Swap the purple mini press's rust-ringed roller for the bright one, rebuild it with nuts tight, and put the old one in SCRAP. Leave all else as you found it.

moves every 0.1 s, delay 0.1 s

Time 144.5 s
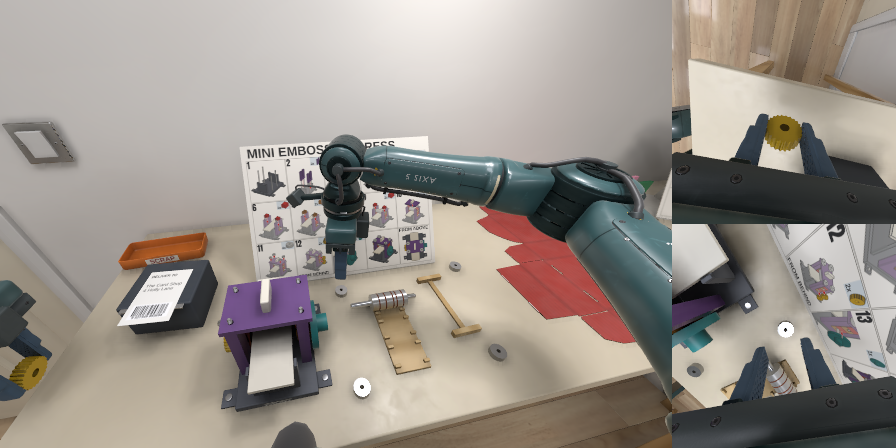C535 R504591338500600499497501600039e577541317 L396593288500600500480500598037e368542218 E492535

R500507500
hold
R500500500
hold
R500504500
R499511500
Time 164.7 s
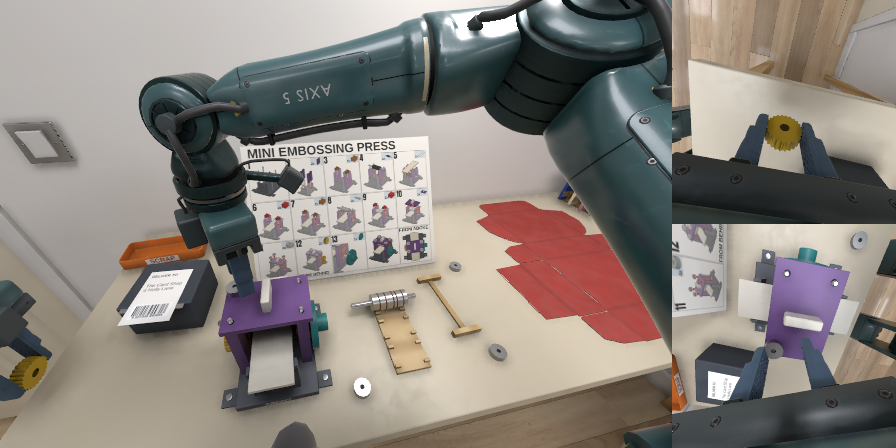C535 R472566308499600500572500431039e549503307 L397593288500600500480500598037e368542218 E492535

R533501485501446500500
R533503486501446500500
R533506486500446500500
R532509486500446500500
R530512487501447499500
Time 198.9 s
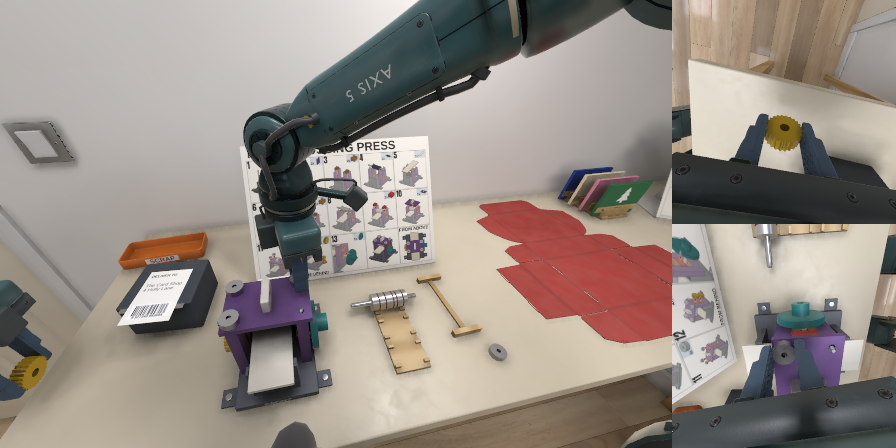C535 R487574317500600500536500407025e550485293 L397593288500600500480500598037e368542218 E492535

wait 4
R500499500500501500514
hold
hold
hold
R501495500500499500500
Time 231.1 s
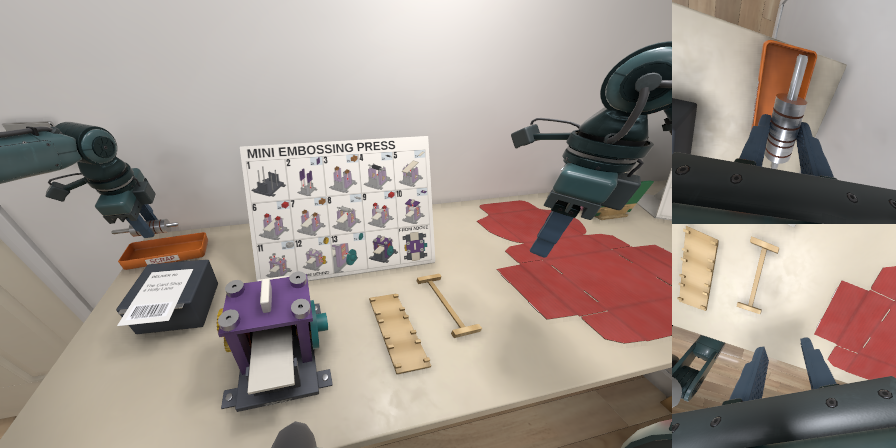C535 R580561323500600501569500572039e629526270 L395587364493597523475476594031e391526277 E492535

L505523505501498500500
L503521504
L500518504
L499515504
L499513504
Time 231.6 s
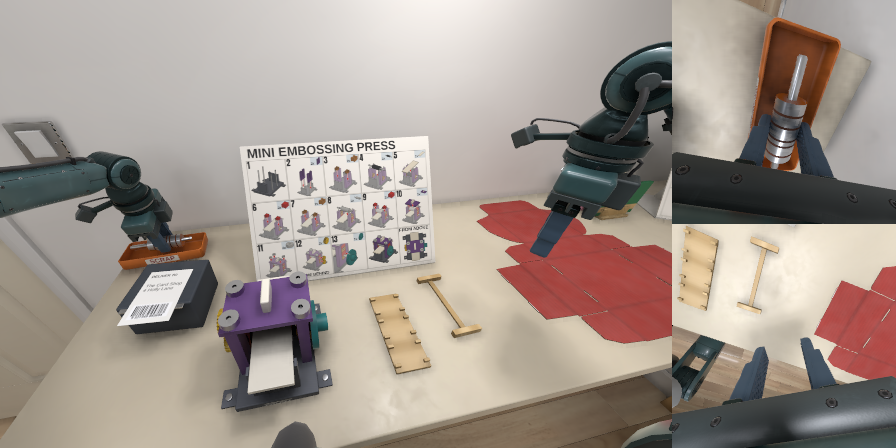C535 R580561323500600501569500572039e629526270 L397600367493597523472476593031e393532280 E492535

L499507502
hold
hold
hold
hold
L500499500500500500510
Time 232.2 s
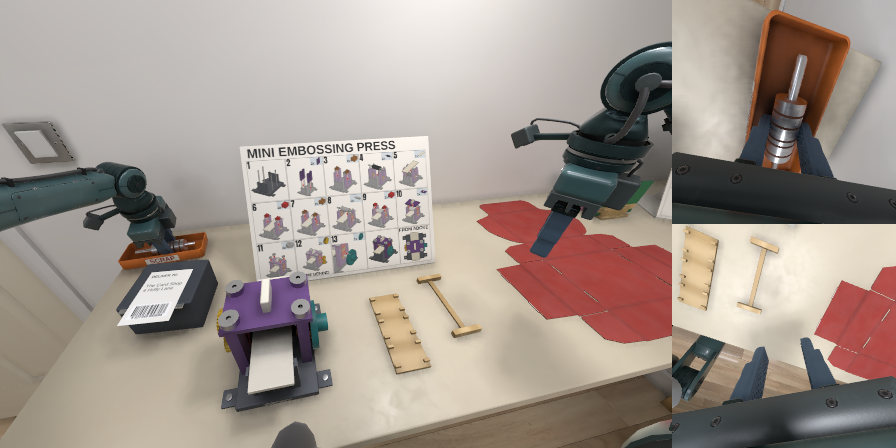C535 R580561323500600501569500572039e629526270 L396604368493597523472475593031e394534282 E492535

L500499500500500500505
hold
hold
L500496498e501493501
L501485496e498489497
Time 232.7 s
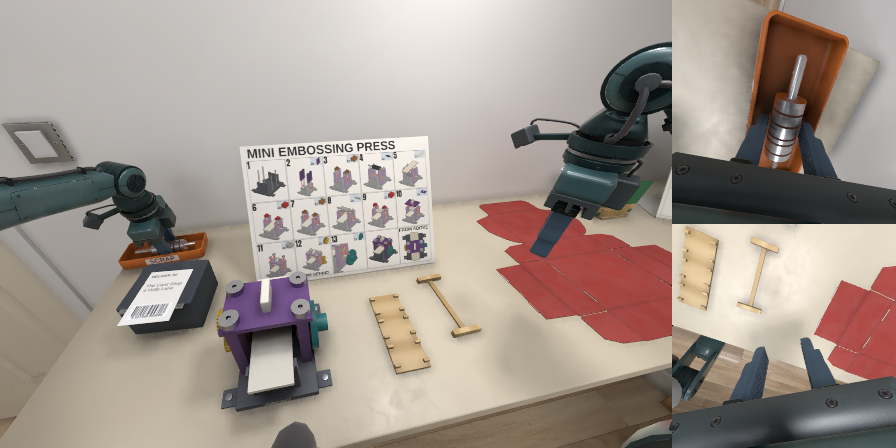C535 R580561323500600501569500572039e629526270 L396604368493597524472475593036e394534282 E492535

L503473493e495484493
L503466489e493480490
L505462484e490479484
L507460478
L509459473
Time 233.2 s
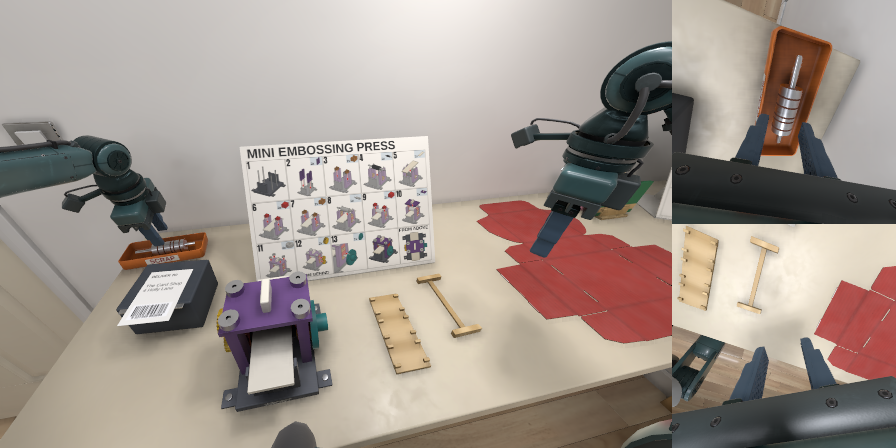C535 R580561323500600501569500572039e629526270 L398589363493597524472475593036e391525276 E492535

L510459470
L508466474
L506475481
L504487489
L502495496
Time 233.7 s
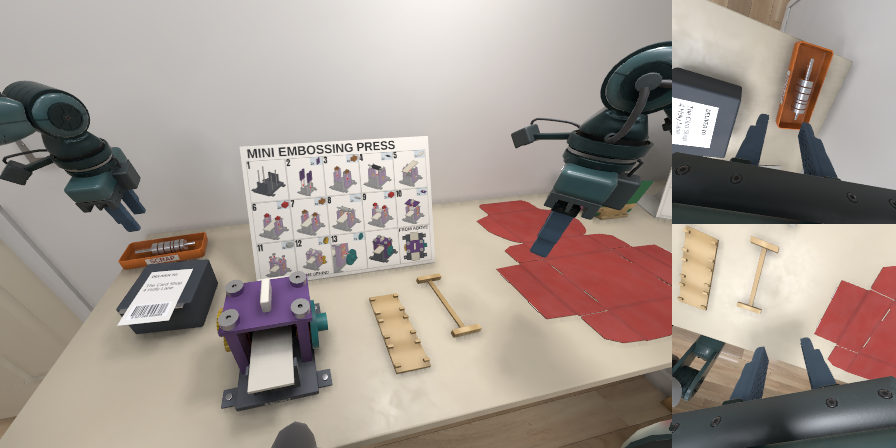C535 R580561323500600501569500572039e629526270 L403569349493597524472475593036e384516264 E492535

hold
hold
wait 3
L499501500
hold
hold
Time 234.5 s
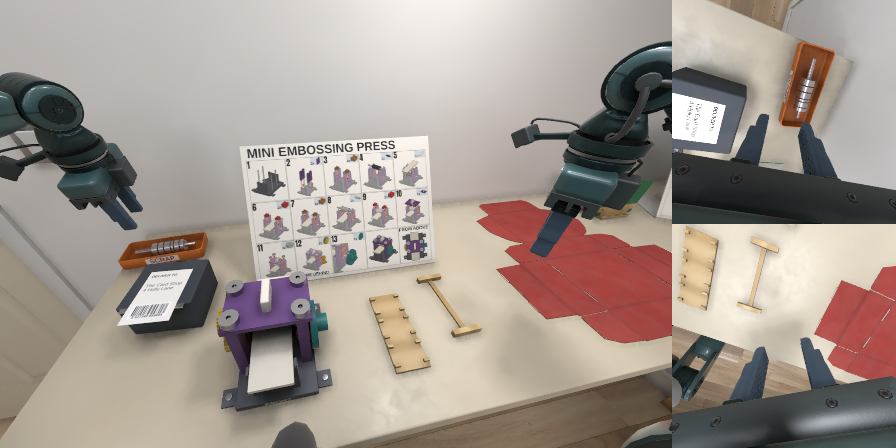C535 R580561323500600501569500572039e629526270 L403568349493597523472476593036e384516264 E492535

hold
hold
hold
hold
hold
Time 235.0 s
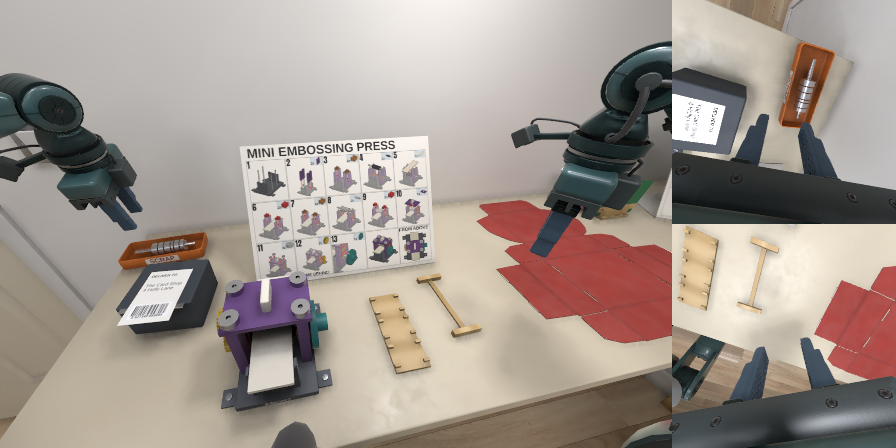C535 R580561323500600501569500572039e629526270 L403569349493597523472476593036e384516264 E492535

hold
hold
hold
hold
hold
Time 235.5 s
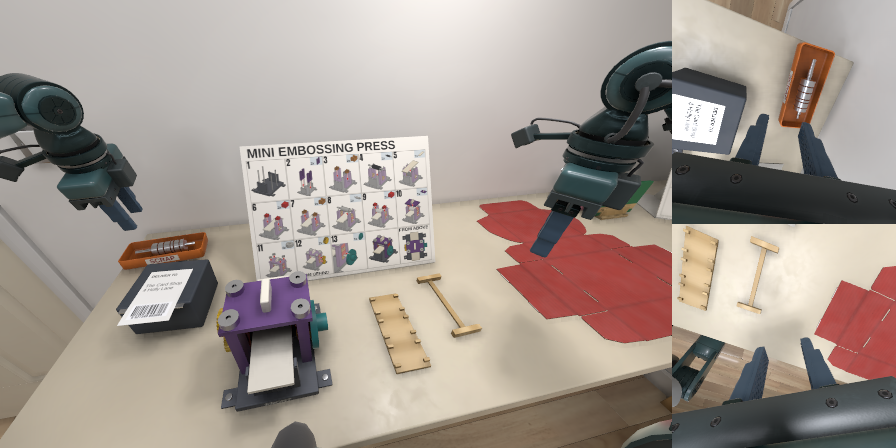C535 R580561323500600501569500572039e629526270 L403569349493597523472476593036e384516264 E492535

done
